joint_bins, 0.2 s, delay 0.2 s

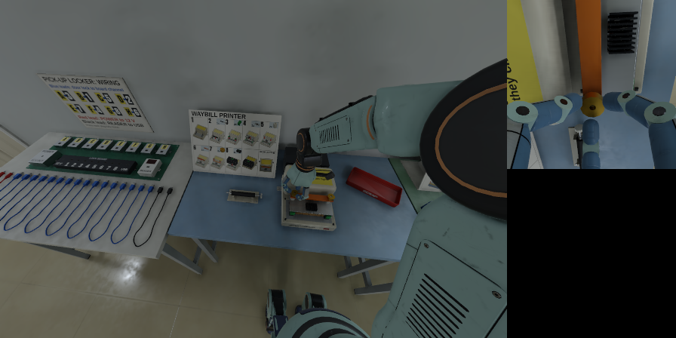R joints -12 15 115 -3 42 -133, 402 89 138, 0 0 -100, -83 55 0, 25, tips 0 -19 146, 18 11 146, -19 10 147. Torso joints 250. Base. Camera 49 217 692, 63 6 -78, 9 -100 0

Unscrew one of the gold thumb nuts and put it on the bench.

128 128 128 128 128 220 49 128 127 128 128 128 128 128 129 128 128 128 128 128
